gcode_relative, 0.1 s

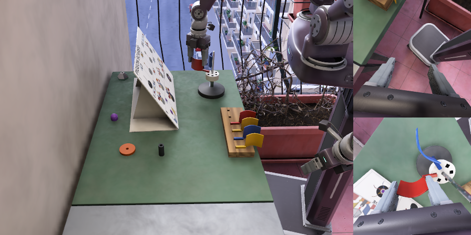R 507 -114 138, 0 0 -100, -96 29 0, 59. L 28 376 83, 28 -40 -87, -82 -57 0, 74. Base. Camera 261 1124 781, 21 -76 -61, -97 -26 -1

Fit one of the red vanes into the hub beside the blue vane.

T1 G91 G1 X-0.3 Y0.0 Z0.0 A0.0 B0.2 C0.0 S74.4
